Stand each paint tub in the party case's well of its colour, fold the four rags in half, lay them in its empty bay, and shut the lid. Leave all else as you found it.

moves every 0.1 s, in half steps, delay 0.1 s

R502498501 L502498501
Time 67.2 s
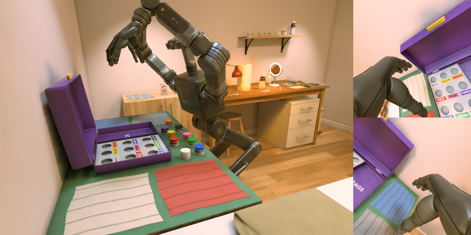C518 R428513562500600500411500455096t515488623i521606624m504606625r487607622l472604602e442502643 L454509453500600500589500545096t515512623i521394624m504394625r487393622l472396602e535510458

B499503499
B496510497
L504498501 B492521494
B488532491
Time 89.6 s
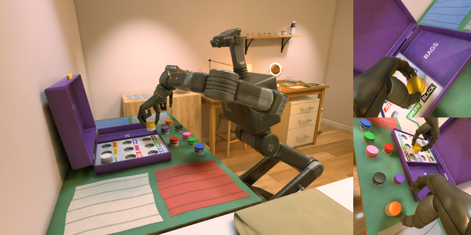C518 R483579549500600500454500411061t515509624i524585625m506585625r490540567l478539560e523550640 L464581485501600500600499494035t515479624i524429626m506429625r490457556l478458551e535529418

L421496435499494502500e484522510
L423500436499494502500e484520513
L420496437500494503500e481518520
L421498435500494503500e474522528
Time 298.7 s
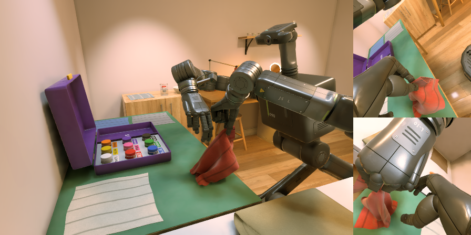C518 R518569413500600499530499405060t515508624i524583626m506583626r490539565l479539559e534538507 L543571421499600501531501405000t515459626i517445627m507455562r490457556l478458551e611546358

R505528504 L541538516t501486495e533512485
R505528504 L543540514
R506528505 L543540514
R506530505 L540540515
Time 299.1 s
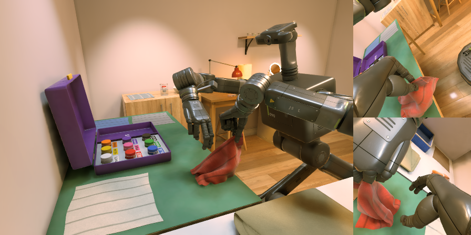C518 R518576414500600499530499405062t515508624i524585625m506585626r490540566l478539560e532542509 L552579424499600501531501405000t515460626i516445626m507455562r490457556l478458551e618548355

R505528504e496510507 L535538514i503515495
R505528504 L533536514
R505526507 L530536511
R505528507 L528536510
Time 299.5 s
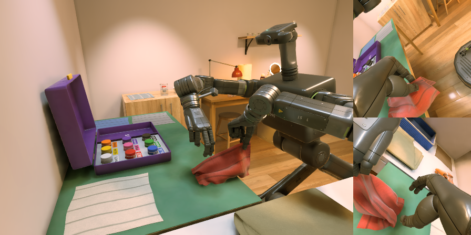C518 R519582414500600499530499405062t515508624i524585625m506585626r490540566l478539560e531544511 L559587427500600501531501405000t516460626i518446627m507455562r490457556l478458551e622552353

R505524507 L524530509
R505516504 L518522510
R505508504 L511510506
R502502504
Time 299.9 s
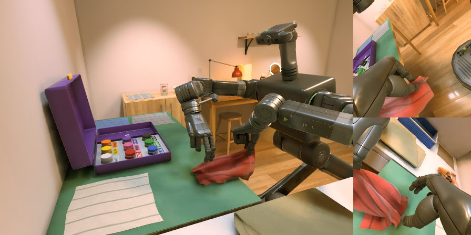C518 R520587415500600499530499405062t515508624i524585625m506585626r490540566l478539560e530546512 L563594428500600501531501405000t516460626i518446627m507455562r490457556l478458551e625554353

hold
hold
hold
hold
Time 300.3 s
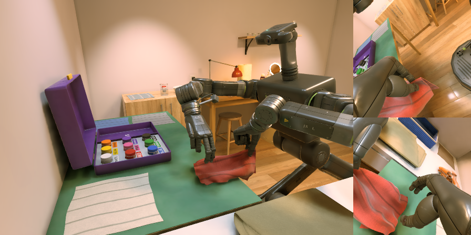C518 R520587415500600499530499405062t515508624i524585625m506585626r490540566l478539560e530546512 L563594428500600501531501405000t516460626i518446627m507455562r490457556l478458551e625554353

hold
hold
hold
hold
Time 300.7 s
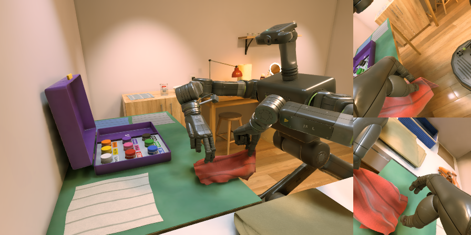C518 R520587415500600499530499405062t515508624i524585625m506585626r490540566l478539560e530546512 L563594428500600501531501405000t516460626i518446627m507455562r490457556l478458551e625554353

hold
hold
hold
R501498508496500499500t500505500i500495500m500495500
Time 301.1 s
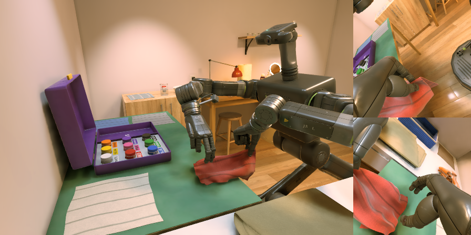C518 R520587415500600499530499405062t515508624i524585625m506585626r490540566l478539560e530546512 L563594428500600501531501405000t516460626i518446627m507455562r490457556l478458551e625554353

R500498516491500498500t500511500i500490500m500490500
R497500526487500497500t500512500i500488500m500488500
R496500533484500494500t500511500i500489500m500488500
R495502537479500493500t500503500i500495500m500494500
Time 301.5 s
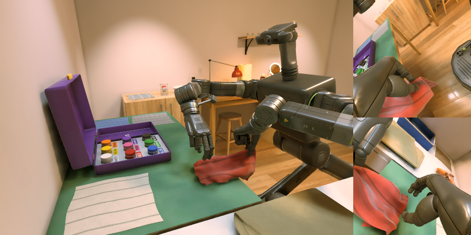C518 R519587418502600492530492405041t515518625i524575625m506575626r490540566l478539560e529548517 L563594428500600501531501405000t516460626i518446627m507455562r490457556l478458551e625554353

R495502537478500492500t500502500i500496500m500496500
R495504540478500492500t500503500e490538562
R495504540476500491500t500505499i499497500m500496499e493538562
R495504540477498494500t500501500i500499500m500500499
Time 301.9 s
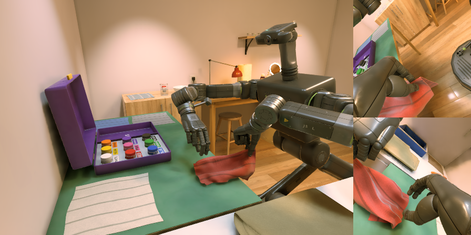C518 R518588426508596475529473408031t515523624i524569625m506569626r490540566l478539560e525557534 L563594428500600501531501405000t516460626i518446627m507455562r490457556l478458551e625554353

R495504540478498492500t500501500
R494504542478500492500i500501500
R494504539478500492500
R497506532479500493500
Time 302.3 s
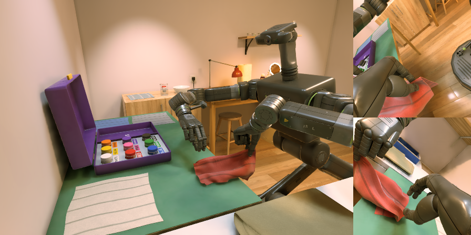C518 R517589433513591460528458414030t515524624i524569625m506570625r490540566l478539560e526567545 L563594428500600501531501405000t516460626i518446627m507455562r490457556l478458551e625554352

R499508523482500493500
R501512511490500497500
R503520503
R505522494
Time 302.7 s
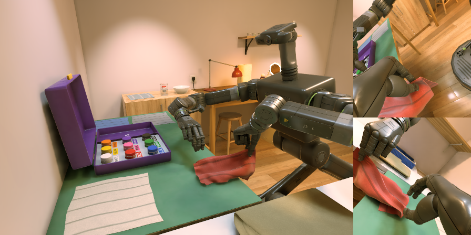C518 R517592436515587452526450418030t515524624i524569625m506570625r490540566l478539560e527573549 L563594428500600501531501405000t516460626i518446627m507455562r490457556l478458551e625554352

R505524491
R505522491
R505522491e500510490
R505522491e502508488
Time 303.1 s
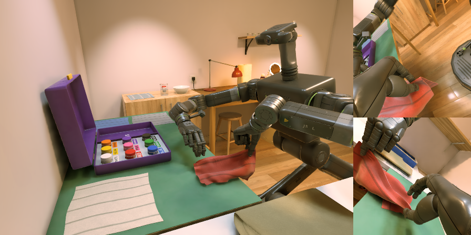C518 R518597433515587453526450417030t515524624i524569625m506570625r490540566l478539560e528576547 L563594428500600501531501405000t516460626i518446627m507455562r490457556l478458551e625554353

R505522491e502510488
R505520491e502512488
R504518493e500514490
R503508497e501508493
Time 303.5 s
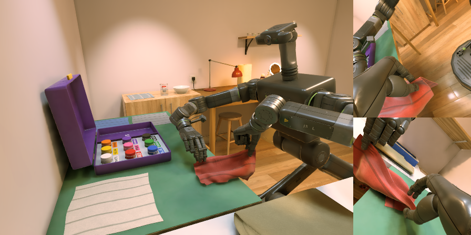C518 R518602431515587453526450417030t515524624i524569625m506570625r490540566l478539560e528578545 L563594428500600501531501405000t516460626i518446627m507455562r490457556l478458551e625554352

R503502500e501502496
Re501500498
hold
hold
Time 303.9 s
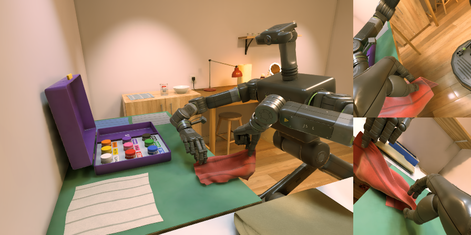C518 R518603431515587453526450417030t515524624i524569625m506570625r490540566l478539560e528578545 L563594428500600501531501405000t516460626i518446627m507455562r490457556l478458551e625554353

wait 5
Rt500501500i500499500
Rt500505500i500495500m500496501
hold
Rt500505500i500495500m500496500
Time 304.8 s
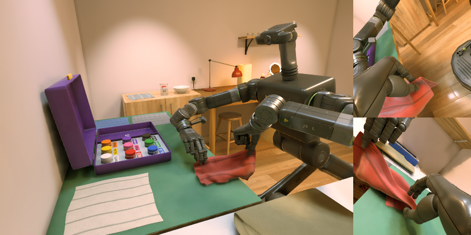C518 R518603431515587453526450417024t515528624i524566625m506567626r490540566l478539560e528578545 L563594428500600501531501405000t516460626i518446627m507455562r490457556l478458551e625554353

Rt500504500i500495500m500494500
Rt499504500i500495500m500494500
Rt499504500i500495500
Rt500504500i500495500m500494500
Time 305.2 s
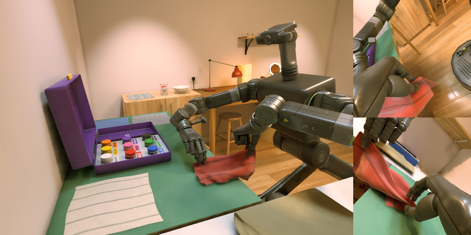C518 R518603431515587453526450417013t515532624i524560626m506561626r490540566l478539560e528578545 L563594428500600501531501405000t516460626i518446627m507455562r490457556l478458551e625554353

Rt500505500i500495500m500494500
Rt500505500i500494500m500494500
Rt500505500i500494500m500494500
Rt500505500i500494500m500494500
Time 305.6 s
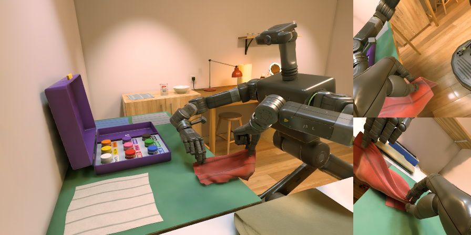C518 R518603431515587453526450417002t515537625i524554626m506554626r490540566l478539560e528578545 L563594428500600501531501405000t516460626i518446627m507455562r490457556l478458551e625554353

Rt500505500i500494499m500494500
Rt500507499i500494498m500494499
Ri499496499m500496498
Rt501516494i497492497m499492495r500500499l501500499
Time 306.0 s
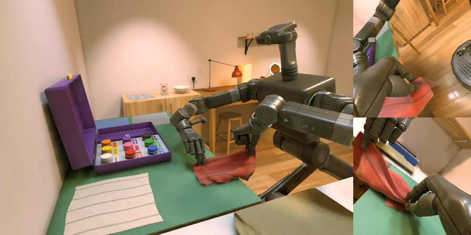C518 R518603431515587453526450417000t515536626i525551626m506552627r490540566l478539560e528578545 L563594428500600501531501405000t516460626i518446627m507455562r490457556l478458551e625554353

Rt502525491i496489496m499488493r500500497l501500497
Rt503528488i495486494m499486492
Rr500500497
Rr500500497l500500498
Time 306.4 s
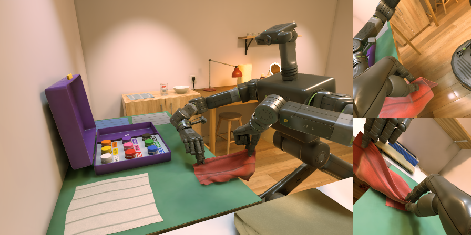C518 R518603431515587453526450417000t514538625i522551626m502550626r490540563l479539557e528578545 L563594428500600501531501405000t516460626i518446627m507455562r490457556l478458551e625554353

Ri498486494l501500498
Rr500500497l501501498
Rr500500497l500501498
Rl500500498
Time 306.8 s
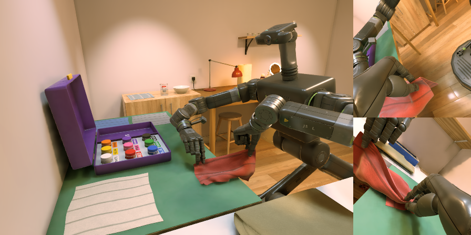C518 R518603431515587453526450417000t516538625i525550626m502548625r491540559l479540554e528578545 L563594428500600501531501405000t516460626i518446627m507455562r490457556l478458551e625554353

Rm503490494r499501498l500500498
Rr499501498l500501498
hold
Rr500501499
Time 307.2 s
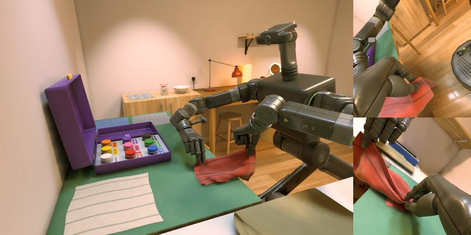C518 R518603431515587453526450417000t517538625i526551626m504549625r490541557l479541552e528578545 L563594428500600501531501405000t516460626i518446627m507455562r490457556l478458551e625554353

Rr500502499l500501499
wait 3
R503492500502500501500
R503488497504500501500
R502484494509500502500
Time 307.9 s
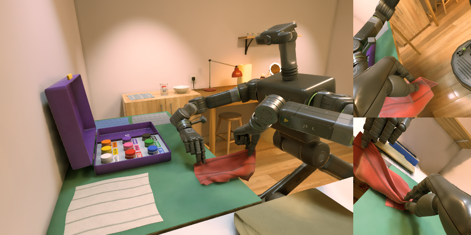C518 R518602430515587454527451417000t517538625i526551626m504549625r490543556l478542551e528577545 L563594428500600501531501405000t516460626i518446627m507455562r490457556l478458551e625554353

R502484494510500503500
R502484494510500503500
R502484494510500503500
R504482493510500503500
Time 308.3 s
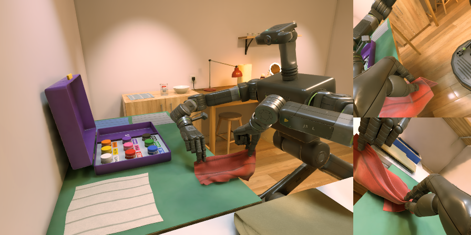C518 R519599429513591460528458413000t517538625i526551626m504549625r490543556l478542551e527572541 L563594428500600501531501405000t516460626i518446627m507455562r490457556l478458551e625554353

R505482494512500505500
R502482494510500503500
R502482494510500503500
R504484493510498503500
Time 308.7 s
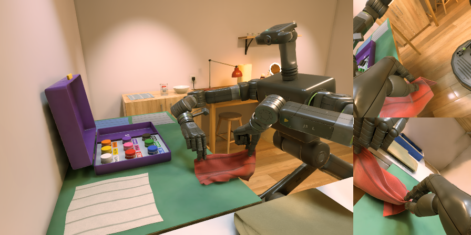C518 R519596427511594468529466410000t517538625i526551626m504549625r490543556l478542551e526566538 L563594428500600501531501405000t516460626i518446627m507455562r490457556l478458551e625554353

R504482493510500503500
R504484495510500503500e500470482
R503486497507500504500e499474486
hold
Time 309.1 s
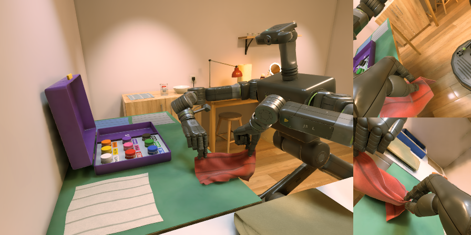C518 R519593426509596474530473408000t517539625i526551626m504549625r490543556l478542551e525560534 L563594428500600501531501405000t516460626i518446627m507455562r490457556l478458551e625554353

hold
hold
R503496503
hold
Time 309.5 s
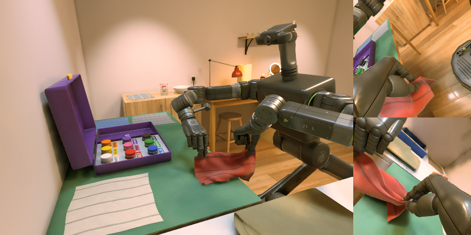C518 R519593426508596475530473408000t517539625i526551626m504549625r490543556l478542551e525560534 L563594428500600501531501405000t516460626i518446627m507455562r490457556l478458551e625554353

hold
hold
R498490499504500501500 L500490503
R499478494507500504500 L499480504e497488500
R499462489512500505500 L495464506
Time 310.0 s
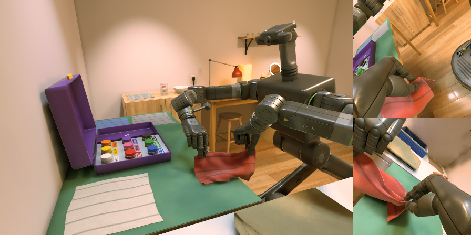C518 R519591425508597477530476408000t517539625i526551626m504549625r490543556l478542551e525558532 L563592428500600501531501405000t516460626i518446627m507455562r490457556l478458551e625553353

R497454485515500504500 L494454508
R496446483518500507500 L492446509
R494444482518500507500 L491442511
R491440485516500506500 L488440511
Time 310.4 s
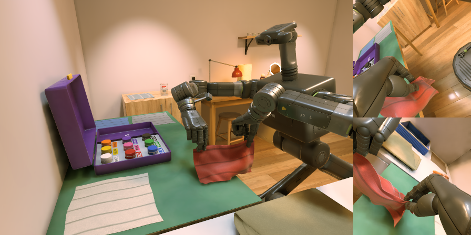C518 R518582422504599489531488406000t517539625i526551626m504549625r490543556l478542551e527548523 L561582429500600501531502405000t516460626i518446627m507455562r490457556l478458551e621549354

R489440488512500505500e518454453 L487440510
R488440490507500504500e520456457 L487440510e477472509
R486440491507500504500 L487442510e477472512
R486442491507500504500 L487444510e477474512
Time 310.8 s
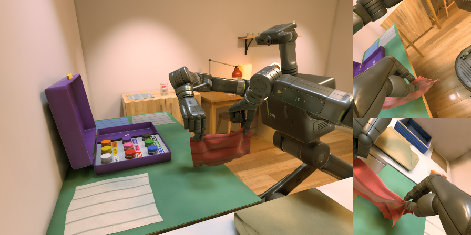C518 R515570420501600496531496405000t517539625i526551626m504549625r490543556l478542551e531539514 L558570431500600501531501405000t516460626i518446627m507455562r490457556l478458551e616544356

R488448493506500502500 L488448508e481478510
R491460495504500501500 L489460507
R493470499503500503500 L494470508
R496486502 L498486506
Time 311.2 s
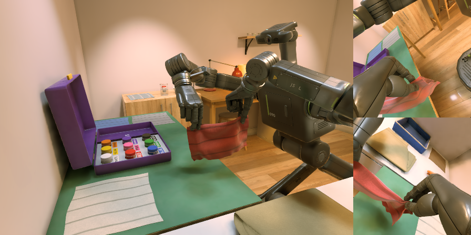C518 R512561418500600500531500405000t517539625i526551626m504549625r490543556l478542551e536533506 L556561432500600501531501405000t516460626i518446627m507455562r490457556l478458551e613540358

hold
hold
R503498503
hold
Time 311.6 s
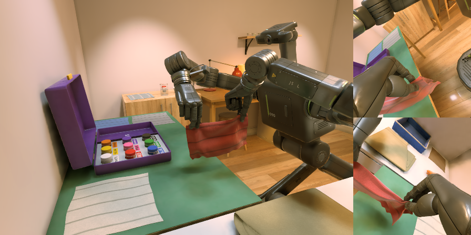C518 R512561418500600500531500405000t517539625i526551626m504549625r490543556l478542551e536533506 L555561432500600501531501405000t516460626i518446627m507455562r490457556l478458551e613539358

hold
hold
hold
hold
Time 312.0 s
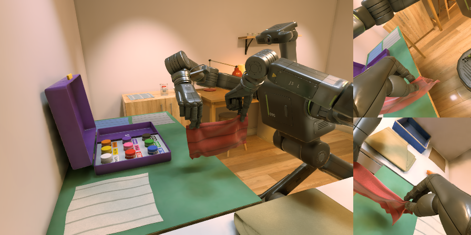C518 R512561418500600500531500405000t517539625i526551626m504549625r490543556l478542551e536533506 L555561432500600501531501405000t516460626i518446627m507455562r490457556l478458551e613539358

hold
hold
hold
hold
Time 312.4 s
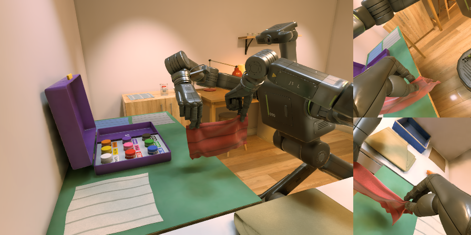C518 R512561418500600500531500405000t517539625i526551626m504549625r490543556l478542551e536533506 L555561432500600501531501405000t516460626i518446627m507455562r490457556l478458551e613539358

hold
hold
hold
hold
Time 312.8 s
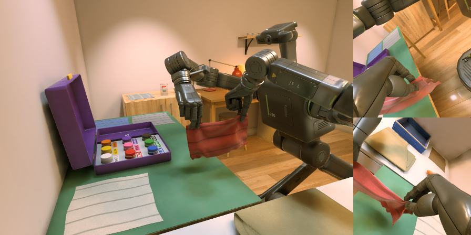C518 R512561418500600500531500405000t517539625i526551626m504549625r490543556l478542551e536533506 L555561432500600501531501405000t516460626i518446627m507455562r490457556l478458551e613539358

hold
hold
hold
hold
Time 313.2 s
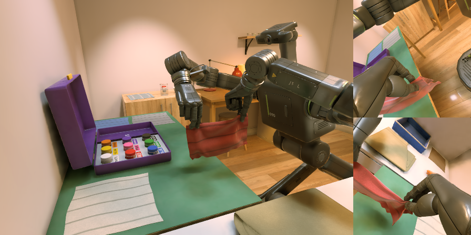C518 R512561418500600500531500405000t517539625i526551626m504549625r490543556l478542551e536533506 L555561432500600501531501405000t516460626i518446627m507455562r490457556l478458551e613539358

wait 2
B501499500
B504495500
B509487500
B514479500
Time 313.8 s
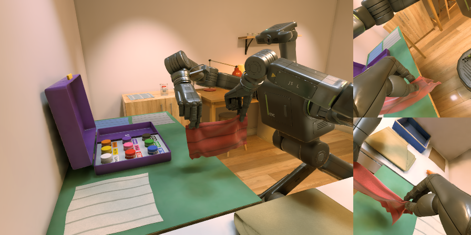C518 R510561419499600500531501405000t517539625i526551626m504549625r490543556l478542551e534533508 L554561433499600502531502405000t516460626i518446627m507455562r490457556l478458551e610539360

B520472500
B524466500
B529459501
B532454501
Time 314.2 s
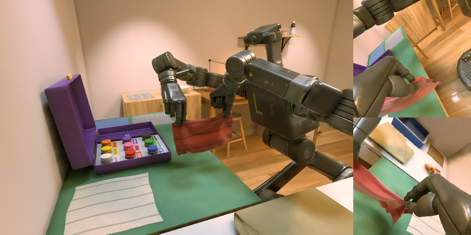C518 R496561430500600500531500405000t517539625i526551626m504549625r490543556l478542551e520533518 L539561444500600501531502405000t516460626i518446627m507455562r490457556l478458551e596539371

B535450500
B538446500
B540444501
B540443501
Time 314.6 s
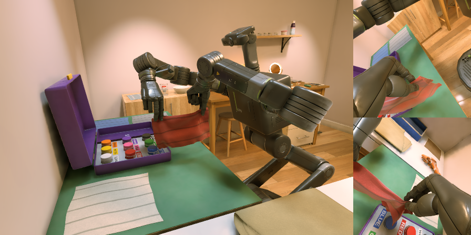C518 R473561446500600500531500405000t517539625i526551626m504549625r490543556l478542551e497533534 L517561461500600501531501405000t516460626i518446627m507455562r490457556l478458551e574539387

B540443500
L504496501 B540443500
B539445500
B537448501
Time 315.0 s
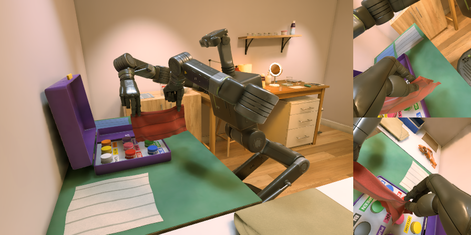C518 R449561464500600500532500405000t517539625i526551626m504549625r490543556l478542551e473533552 L493561479500600501531501405000t516460626i518446627m507455562r490457556l478458551e551539405

B534452500
B531456500
B527462500
B522468501
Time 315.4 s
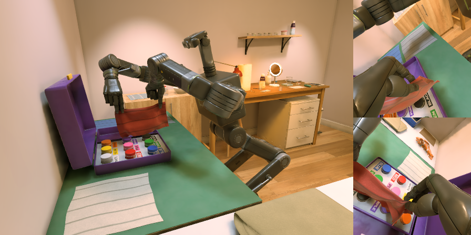C518 R430561478500600500532500405000t517539625i526551626m504549625r490543556l478542551e454533566 L474561493500600501531501405000t516460626i518446627m507455562r490457556l478458551e532539418

B517475501
B512483500
B507490500
hold
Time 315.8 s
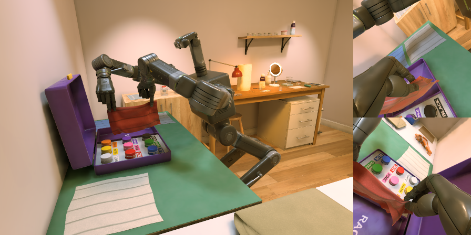C518 R423561484500600500532500405000t517539625i526551626m504549625r490543556l478542551e446533572 L466561499500600501531501405000t516460626i518446627m507455562r490457556l478458551e524539424

hold
hold
hold
hold
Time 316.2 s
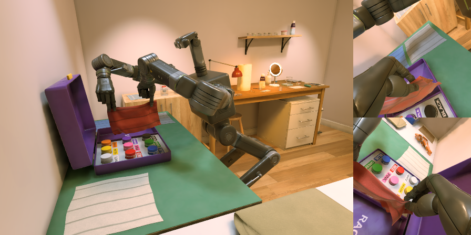C518 R423561483500600500532500405000t517539625i526551626m504549625r490543556l478542551e447533572 L467561498499600501531502405000t516460626i518446627m507455562r490457556l478458551e524539424

hold
hold
hold
hold
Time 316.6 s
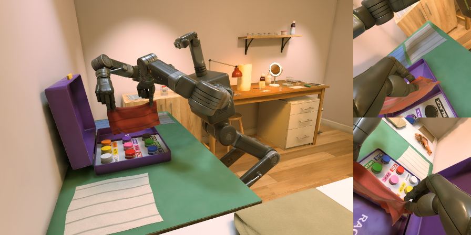C518 R423561484500600500532500405000t517539625i526551626m504549625r490543556l478542551e446533572 L466561498500600501531501405000t516460626i518446627m507455562r490457556l478458551e524539425

hold
hold
hold
hold
